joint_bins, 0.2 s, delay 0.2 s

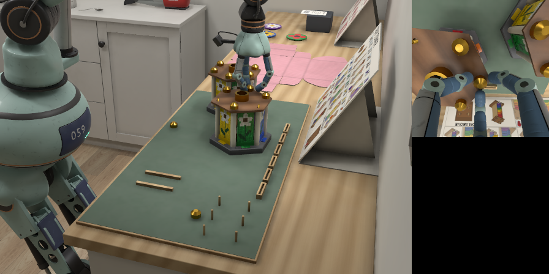R joints -20 32 93 -3 48 -40, 494 182 146, 0 0 -100, 48 88 0, 28, tips 0 -21 147, 19 11 147, -19 10 146. Torso joints 286. Base. Camera 767 -1017 634, -28 84 -46, 95 32 0

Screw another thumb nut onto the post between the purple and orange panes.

128 128 128 128 129 36 50 128 128 128 128 128 128 128 128 128 128 128 128 128
